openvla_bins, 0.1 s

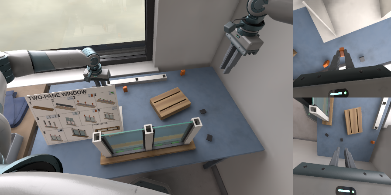R 338 -125 619, 0 59 81, -16 -80 58, 20. L -266 -39 890, 0 58 81, -100 -4 3, 18. Base. Head 14 54. Camera 806, 0 -58 -81

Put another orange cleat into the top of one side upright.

128 128 128 128 128 128 39 148 123 121 128 127 127 0 128 128 128 128 128
